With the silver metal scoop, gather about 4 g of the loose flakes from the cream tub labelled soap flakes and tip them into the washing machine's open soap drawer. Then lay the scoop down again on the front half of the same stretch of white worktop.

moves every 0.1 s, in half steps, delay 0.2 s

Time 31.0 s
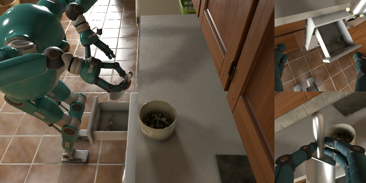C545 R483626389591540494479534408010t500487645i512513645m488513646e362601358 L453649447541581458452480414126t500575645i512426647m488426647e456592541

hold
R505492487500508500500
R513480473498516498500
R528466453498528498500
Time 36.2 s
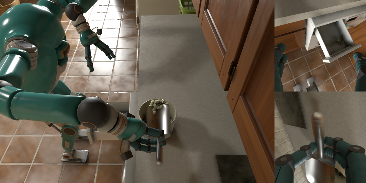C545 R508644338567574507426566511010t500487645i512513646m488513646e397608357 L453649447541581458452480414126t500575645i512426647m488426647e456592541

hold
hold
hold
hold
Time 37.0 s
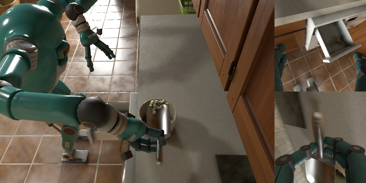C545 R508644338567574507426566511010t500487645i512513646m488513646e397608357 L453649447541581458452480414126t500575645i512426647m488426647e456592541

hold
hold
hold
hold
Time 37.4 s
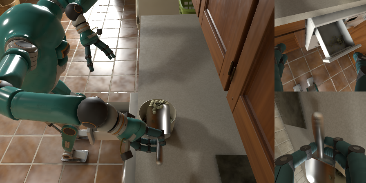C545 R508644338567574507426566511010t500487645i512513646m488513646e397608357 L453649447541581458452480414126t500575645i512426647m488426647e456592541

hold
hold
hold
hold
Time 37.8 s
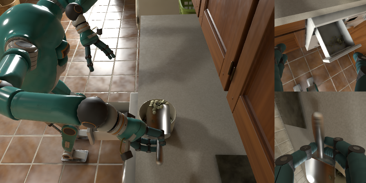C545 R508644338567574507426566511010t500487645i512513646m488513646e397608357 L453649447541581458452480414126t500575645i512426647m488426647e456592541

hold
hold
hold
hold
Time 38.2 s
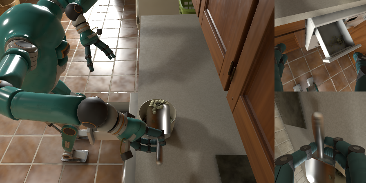C545 R508644338567574507426566511010t500487645i512513646m488513646e397608357 L453649447541581458452480414126t500575645i512426647m488426647e456592541

hold
hold
hold
hold
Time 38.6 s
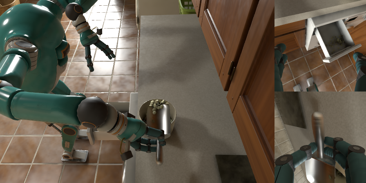C545 R508644338567574507426566511010t500487645i512513646m488513646e397608357 L453649447541581458452480414126t500575645i512426647m488426647e456592541

hold
hold
hold
hold
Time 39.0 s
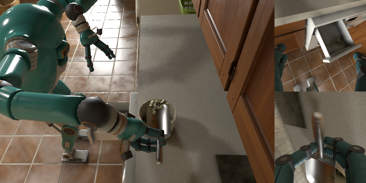C545 R508644338567574507426566511010t500487645i512513646m488513646e397608357 L453649447541581458452480414126t500575645i512426647m488426647e456592541

hold
hold
hold
hold
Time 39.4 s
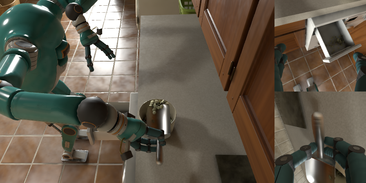C545 R508644338567574507426566511010t500487645i512513646m488513646e397608357 L453649447541581458452480414126t500575645i512426647m488426647e456592541

hold
hold
hold
hold
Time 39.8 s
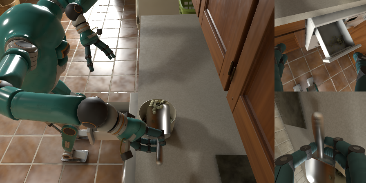C545 R508644338567574507426566511010t500487645i512513646m488513646e397608357 L453649447541581458452480414126t500575645i512426647m488426647e456592541

hold
hold
hold
hold
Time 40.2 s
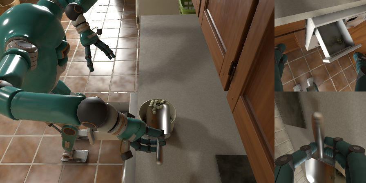C545 R508644338567574507426566511010t500487645i512513646m488513646e397608357 L453649447541581458452480414126t500575645i512426647m488426647e456592541

R489498509500498500500
R478498522500492500500
R460496540498486500500
R445496556496482498500
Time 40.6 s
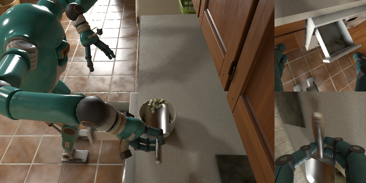C545 R506644340567574508425566510010t500487645i512513646m488513646e396607356 L453650447541581458452480414126t500575645i512426647m488426647e456592541

R432502569492478499500
R427512575488476499500e422478504
R431526575482476498500
R437538570480478496500
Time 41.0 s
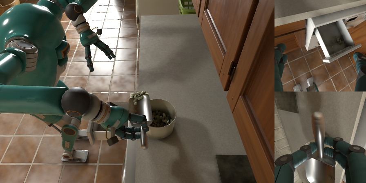C545 R494645352566574513426567496010t500487645i512513646m488513646e383602356 L453649447541581458452480414126t500575645i512426647m488426647e456592541

R447558559478484496500
R459572550478486496500
R472572547475486494500
R484558544473484491500e498492504
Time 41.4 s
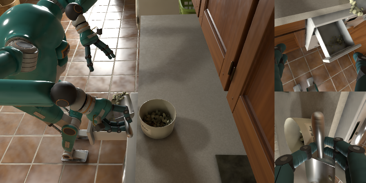C545 R481655366567574510430567475010t500487645i512513646m488513646e369598358 L453649447541581458452480414126t500575645i512426647m488426647e456592541

R494530547466478485500e502498502
R501506550462472482500
R505488552460468480500
R507482552460466478500
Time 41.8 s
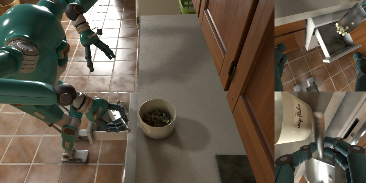C545 R478664377573568504444564447010t500487645i512513646m488513646e368595359 L453649447541581458452480414126t500575645i512426647m488426647e456593541

R505482550461464474500
R498484546467462473500
R494486543471458473500
R492488541473458472500e473538491
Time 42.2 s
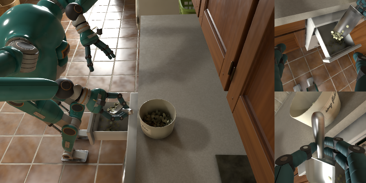C545 R479660388584554508473553420010t500487645i512513646m488513646e366598359 L453649447541581458452480414126t500575645i512426647m488426647e456592541

R491492535477462474500e473556489
R493494529484468477500e475558490
R492496523486472481500e475552494
R488496523488468477500
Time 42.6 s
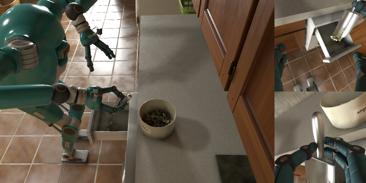C545 R478658396588542522503542409010t500487645i512513646m488513646e362605357 L453649447541581458452480414126t500575645i512426647m488426647e456592541

R482498524487462469500
R474502521489456465500
R471504517491454465500e490532501
R471504513493458467500e506506497
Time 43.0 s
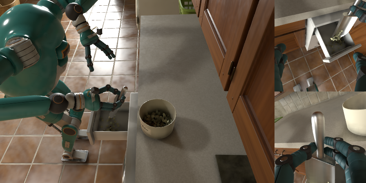C545 R474657402587527542534529410010t500487645i512513646m488513646e356617356 L453649447541581458452480414126t500575645i512426647m488426647e456592541

R475502512493462469500e522492494
R481502510494470475500e529488493
R486502505496478482500e522490494
R492500503499488490500e514494497
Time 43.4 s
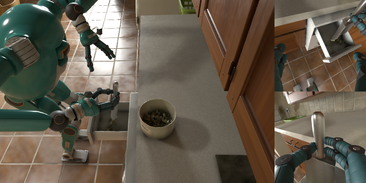C545 R468657405575511565564512424010t500487645i512513646m488513646e356620356 L453650447541581458452480414126t500575645i512426647m488426647e456592541

R498498502
hold
hold
hold
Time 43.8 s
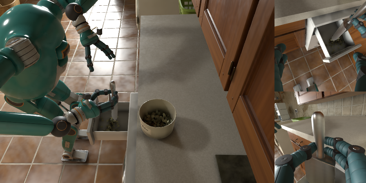C545 R467657405570507571570507429010t500487645i512513646m488513646e360619355 L453650447541581458452480414126t500575645i512426647m488426647e456593541

hold
hold
hold
hold
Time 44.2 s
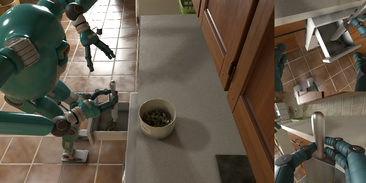C545 R467657406570507571570507429010t500487645i512513646m488513646e360619355 L453649447541581458452480414126t500575645i512426647m488426647e456592541

hold
hold
hold
hold
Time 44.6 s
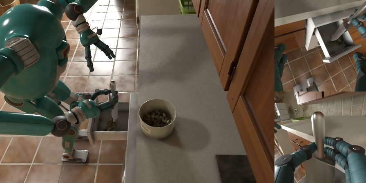C545 R467657406570507571570507429010t500487645i512513646m488513646e360619355 L453649447541581458452480414126t500575645i512426647m488426647e456592541

hold
hold
hold
hold
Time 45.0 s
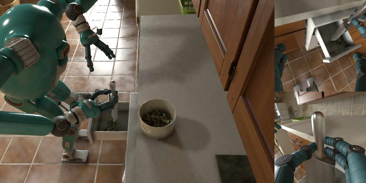C545 R467657406570507571570507429010t500487645i512513646m488513646e360619355 L453649447541581458452480414126t500575645i512426647m488426647e456592541

hold
hold
hold
hold
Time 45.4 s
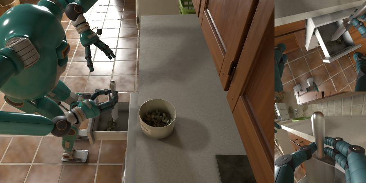C545 R467657406570507571570507429010t500487645i512513646m488513646e360619355 L453649447541581458452480414126t500575645i512426647m488426647e456592541

hold
hold
hold
hold
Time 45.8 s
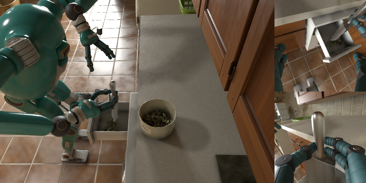C545 R467657406570507571570507429010t500487645i512513646m488513646e360619355 L453649447541581458452480414126t500575645i512426647m488426647e456592541

R500488500
R502474500500504502500
R506458497501512508500e483470508
R511448493504520516500e483452512
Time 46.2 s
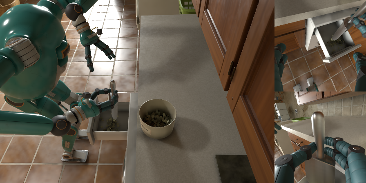C545 R467656405571507570570508429010t500487645i512513646m488513646e359619355 L453649447541581458452480414126t500575645i512426647m488426647e456592541

R519446490506530525500e477444514
R527444487507538531500e482440518
R529452489507540531500e494438519
R527460491507536529500
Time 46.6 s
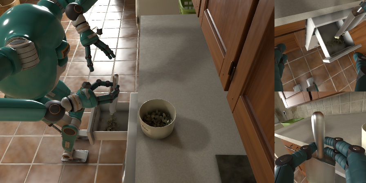C545 R471645403581516557554519418010t500487645i512513646m488513646e355610357 L453649447541581458452480414126t500575645i512426647m488426647e456592541

R529466493507532527500
R536476499508526525500
R539486504508520523500
R541488504508518521500
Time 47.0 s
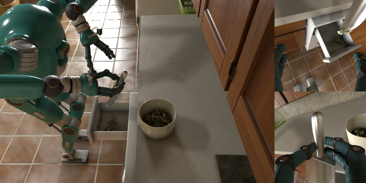C545 R477638401587533536525532409010t500487645i512513646m488513646e356596361 L453649447541581458452480414126t500575645i512426647m488426647e456592541

R545492510510516521500e560452518
R554500517514514521500e569470511
R558506518514512521500e574496499
R558508520514512523500e570544473
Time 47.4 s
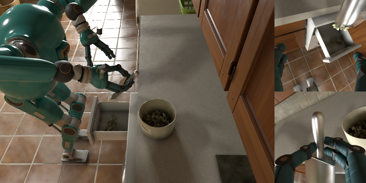C545 R486637402585546527507542409010t500487645i512513646m488513646e368584366 L453649447541581458452480414126t500575645i512426647m488426647e456592541

R552506523516512521500e569596449
R548510521516514519500
R548508515516514517500e586656457
R548512515516514519500e591638483
